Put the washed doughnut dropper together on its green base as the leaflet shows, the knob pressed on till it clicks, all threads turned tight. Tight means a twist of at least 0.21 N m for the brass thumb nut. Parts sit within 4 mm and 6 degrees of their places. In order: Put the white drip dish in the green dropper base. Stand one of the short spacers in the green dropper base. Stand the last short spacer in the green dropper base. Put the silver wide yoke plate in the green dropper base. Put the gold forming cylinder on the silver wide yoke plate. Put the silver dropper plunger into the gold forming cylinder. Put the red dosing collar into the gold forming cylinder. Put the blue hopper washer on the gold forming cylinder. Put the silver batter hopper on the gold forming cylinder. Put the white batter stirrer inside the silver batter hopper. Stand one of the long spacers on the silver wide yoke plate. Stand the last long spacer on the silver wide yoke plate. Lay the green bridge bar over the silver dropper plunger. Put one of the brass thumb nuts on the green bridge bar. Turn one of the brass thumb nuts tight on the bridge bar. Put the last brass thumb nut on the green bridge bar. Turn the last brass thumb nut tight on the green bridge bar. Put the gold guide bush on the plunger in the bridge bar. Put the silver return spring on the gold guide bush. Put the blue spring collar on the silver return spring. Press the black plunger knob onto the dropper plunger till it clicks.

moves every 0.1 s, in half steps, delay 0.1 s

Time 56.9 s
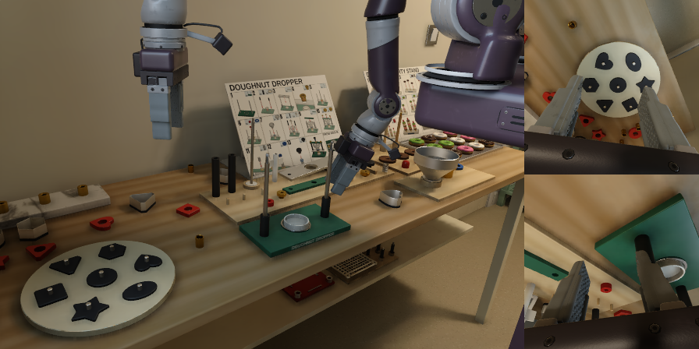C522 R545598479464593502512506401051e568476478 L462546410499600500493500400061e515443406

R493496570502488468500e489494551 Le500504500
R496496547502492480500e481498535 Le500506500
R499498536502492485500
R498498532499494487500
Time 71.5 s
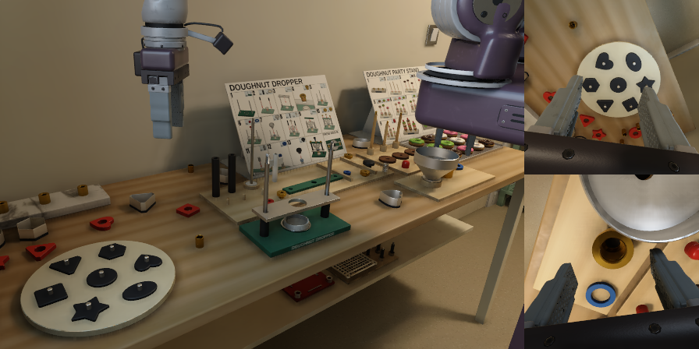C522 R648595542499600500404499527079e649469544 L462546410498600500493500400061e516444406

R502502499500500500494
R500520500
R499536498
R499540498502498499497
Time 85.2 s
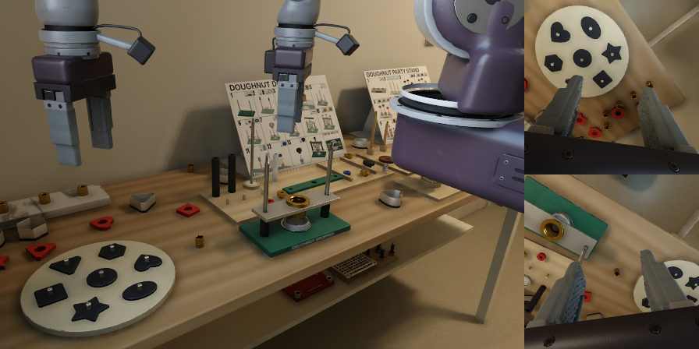C522 R513544420500600501475501403060e567443416 L441546380499600501477500403061e494444368

R502490515499502503500
R500488531500506507497
R499504552501510513500
R497526575503514517496
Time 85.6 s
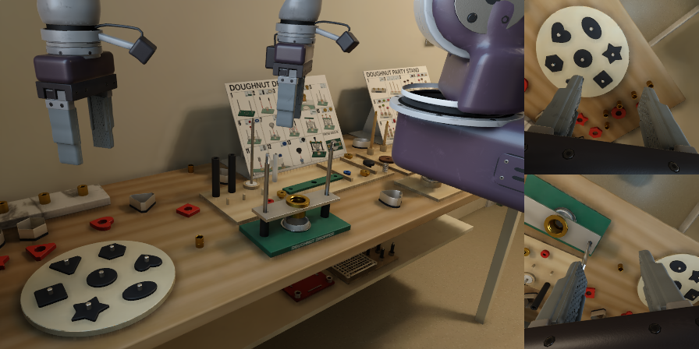C522 R513543425496600501472500404057e568442418 L441546381499600501477500403061e494444368

R495538595505518520500
R495544606506520522500
R495546611509518523500
R495546611512518523495
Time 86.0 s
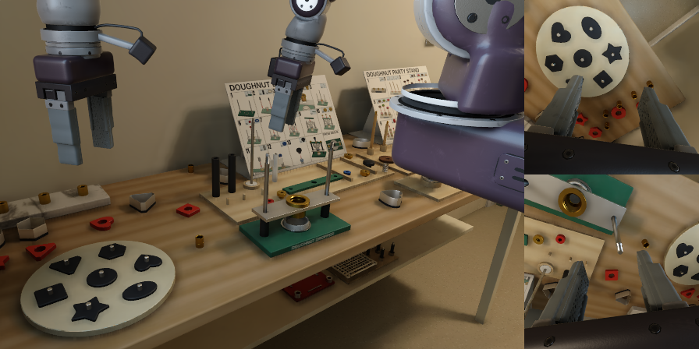C522 R511552446482598505460497408054e567445428 L441546381499600501477500403061e494444368

R495546611512518523500
R493544612514518522497
R494544614515516521500
R496544613515514521497
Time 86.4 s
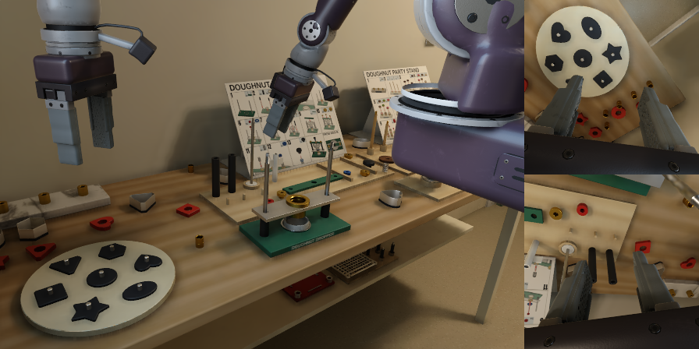C522 R508562470468593516449497414046e566454440 L441546380499600501477500403061e494444368

R497542610515514521500
R499542609517514520500e511572545 Le498500501
R502546595516510518500
R501548579517506516496 L503498498
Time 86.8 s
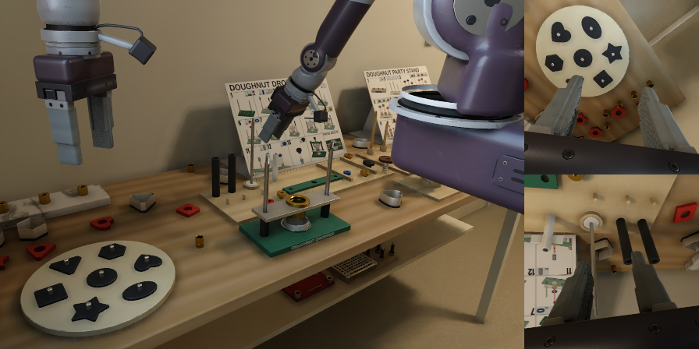C522 R506573493457586529441498419043e566468451 L441546381499600501477500403061e494444368

R502556550514504515500
R502564522513500513500
R496556509511498510500e504572500 Le498500501
R491540508
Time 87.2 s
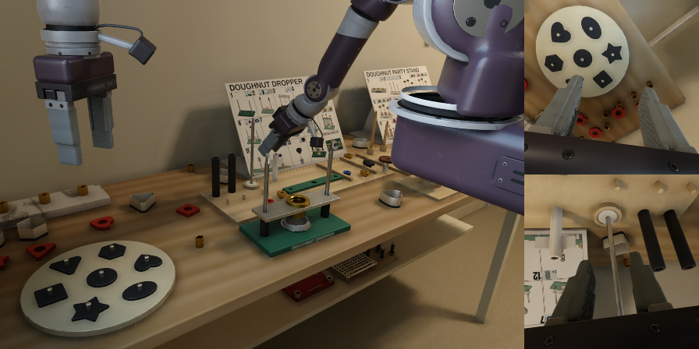C522 R505586503450578537440499420039e566483457 L441546380499600501477500403061e494444368

R496520505
R500506500501500502500
hold
hold
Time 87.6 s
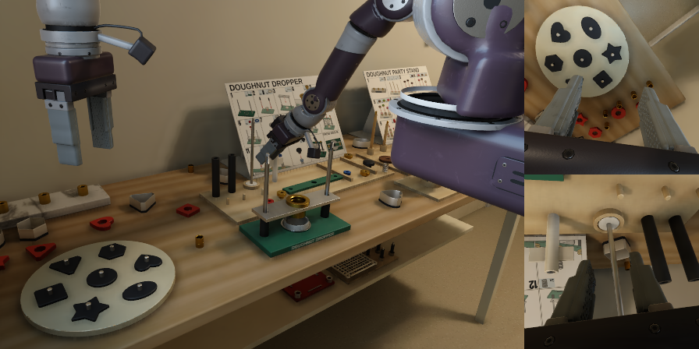C522 R504590504449577538440500420039e567491457 L441546380499600501477500403061e493444368

hold
hold
R489514509501500502490
R476534519
R474542523
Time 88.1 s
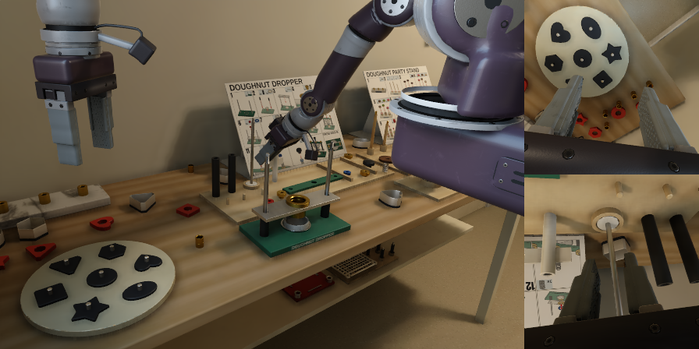C522 R501592505448577538440500420029e567493457 L441546380499600501477500403061e493444368

R475538520
R482528513
R491518508
R496508505
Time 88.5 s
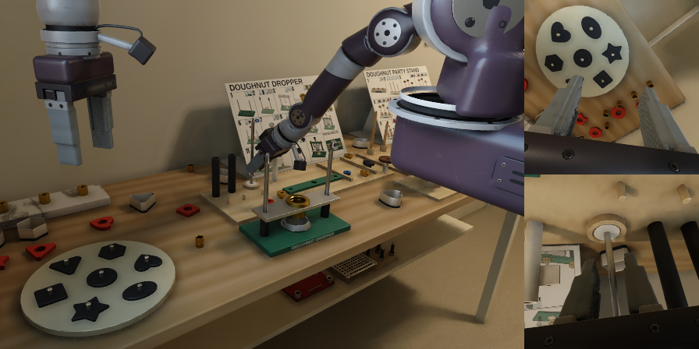C522 R496600509448577538440500420029e566507457 L441546381499600501477500403061e494444368

hold
hold
R504498500500498500478
hold
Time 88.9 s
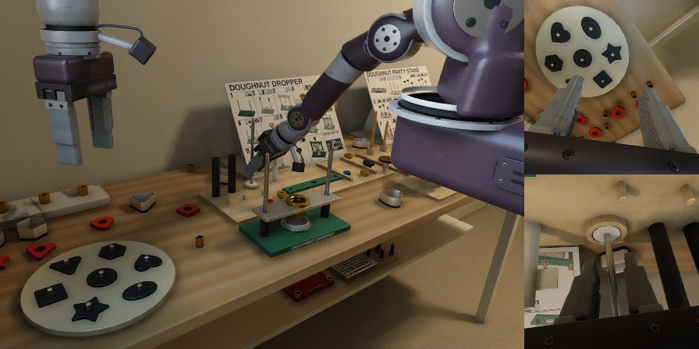C522 R495601510448576538440500420029e566509457 L441546380499600501477500403061e494444368

R503498498500500500500
hold
hold
R502498499500500500497
